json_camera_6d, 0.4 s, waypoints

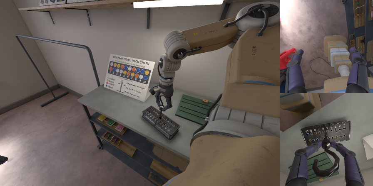R 115 71 539, 0 81 59, -51 -51 70, 20, tips 0 -19 147, 0 17 146. L -392 193 204, 0 81 59, 71 -42 57, 126, tips 0 75 146, 0 -74 147. Base. Head -45 36. Camera 1335, 0 -81 -59
{"right": {"position": [0.115, 0.071, 0.539], "rotation": [-0.863, 0.298, -0.408, -0.505, -0.510, 0.696], "gripper": 0.020, "thumb": [0.000, -0.019, 0.147], "index": [0.000, 0.017, 0.146]}, "left": {"position": [-0.392, 0.193, 0.204], "rotation": [-0.707, -0.419, 0.570, 0.707, -0.417, 0.571], "gripper": 0.126, "thumb": [0.000, 0.075, 0.146], "index": [0.000, -0.074, 0.147]}, "base": [0.000, 0.000, 0.000], "head": [-0.785, 0.630]}

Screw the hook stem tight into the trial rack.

{"right": {"position": [0.116, 0.070, 0.539], "rotation": [-0.861, 0.302, -0.409, -0.509, -0.511, 0.693], "gripper": 0.032, "thumb": [0.000, -0.024, 0.146], "index": [0.000, 0.023, 0.146]}, "left": {"position": [-0.392, 0.193, 0.204], "rotation": [-0.707, -0.418, 0.570, 0.707, -0.416, 0.571], "gripper": 0.126, "thumb": [0.000, 0.075, 0.146], "index": [0.000, -0.074, 0.147]}, "base": [0.000, 0.000, 0.000], "head": [-0.785, 0.630]}
